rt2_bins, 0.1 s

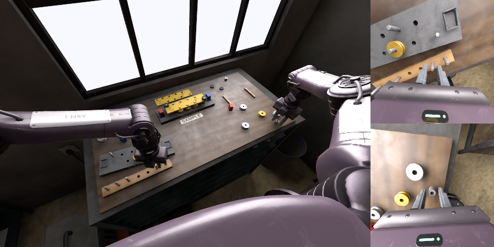R 444 -661 36, -1 0 -100, -96 -29 1, 32. L 399 10 66, 0 0 -100, -39 -92 0, 23. Base. Camera 128 -28 660, 58 -20 -79, -32 -95 0

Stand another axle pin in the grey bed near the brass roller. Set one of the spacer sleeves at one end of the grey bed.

0 128 128 128 128 128 128 181 128 128 128 128 128 128 201 128 128 128
